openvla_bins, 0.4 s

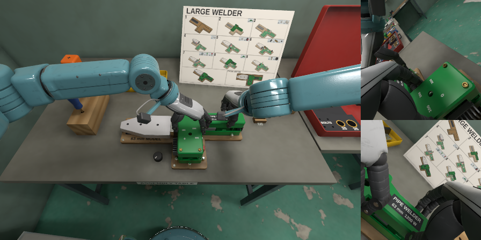R 155 -8 528, 0 60 80, -1 -80 60, 37, tips 15 20 124, 24 72 125, 6 72 125. L 26 28 501, 0 60 80, -100 0 -1, 67, tips 15 -9 125, 23 -91 128, 6 -91 125. Base. Head 6 53. Camera 1265, 0 -60 -80

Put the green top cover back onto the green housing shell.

129 130 130 128 128 128 60 128 128 128 128 128 128 128 128 128 130 130 130 128 128 128 140 128 128 128 128 128 128 128 128 128 128 128 128 128 128
